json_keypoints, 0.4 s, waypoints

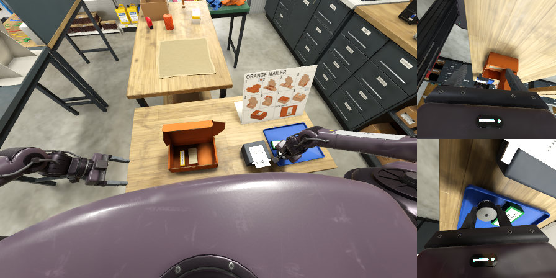R 325 -457 36, 13 -24 -96, 87 49 0, 43. L 311 319 173, -3 -67 -74, 99 9 -12, 90. Base. Head -9 63. Camera 117 -10 764, 45 -7 -89, -15 -99 0
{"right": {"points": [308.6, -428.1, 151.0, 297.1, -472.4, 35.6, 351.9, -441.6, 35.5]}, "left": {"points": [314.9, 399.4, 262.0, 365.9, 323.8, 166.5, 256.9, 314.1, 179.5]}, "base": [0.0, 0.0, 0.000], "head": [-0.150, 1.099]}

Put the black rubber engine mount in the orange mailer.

{"right": {"points": [308.2, -413.1, 232.2, 303.9, -454.5, 116.8, 347.2, -427.7, 116.8]}, "left": {"points": [314.3, 399.8, 262.0, 365.4, 324.1, 166.6, 256.4, 314.4, 179.6]}, "base": [0.0, 0.1, 0.000]}
